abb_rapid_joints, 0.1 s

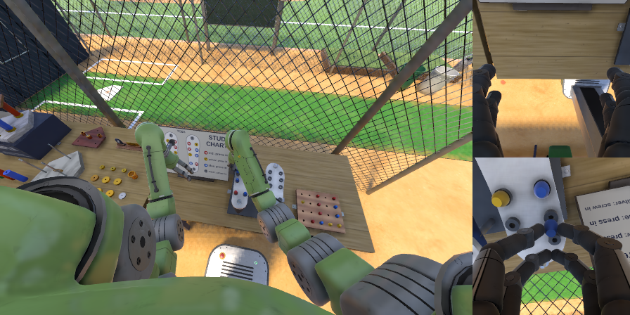R joints -34 22 12 77 126 132 83, 518 72 218, 14 -2 -99, 16 99 0, 13, tips 18 -14 146, 18 15 146, -18 6 146, -18 -6 146. L joints 26 -31 77 70 68 -158 133, 397 352 286, 0 0 -100, 0 -100 0, 126, tips 18 74 147, 18 -74 147, -18 -74 147, -18 74 147. Torso joints 822. Base. Camera 104 14 917, 56 10 -83, 18 -98 0
T_ROB_R: MoveAbsJ [-34.3,22.0,12.0,76.8,126.1,132.0,83.4], vmax, fine, tool0;
T_ROB_R: g_MoveTo 13.0;
T_ROB_R: Set_thumb [18.4,-14.3,146.1];
T_ROB_R: Set_index [18.4,14.7,146.2];
T_ROB_R: Set_middle [-18.4,6.3,145.9];
T_ROB_R: Set_ring [-18.4,-6.4,146.0];
T_ROB_L: MoveAbsJ [25.9,-30.9,77.4,69.9,68.5,-157.8,132.6], vmax, fine, tool0;
T_ROB_L: g_MoveTo 126.1;
T_ROB_L: Set_thumb [18.4,74.0,146.6];
T_ROB_L: Set_index [18.4,-74.1,146.5];
T_ROB_L: Set_middle [-18.4,-74.1,146.5];
T_ROB_L: Set_ring [-18.4,74.1,146.5];
Set_torso [822.0];
Set_base [0.0,0.0,0.0];

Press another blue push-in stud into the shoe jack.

T_ROB_R: MoveAbsJ [-34.3,21.9,11.5,76.7,126.8,130.9,84.1], vmax, fine, tool0;
T_ROB_R: g_MoveTo 0.0;
T_ROB_R: Set_thumb [18.4,-10.5,144.6];
T_ROB_R: Set_index [18.4,8.8,144.2];
T_ROB_R: Set_middle [-18.4,1.3,143.9];
T_ROB_R: Set_ring [-18.4,-1.5,144.1];
Set_base [-0.1,-0.1,0.0];
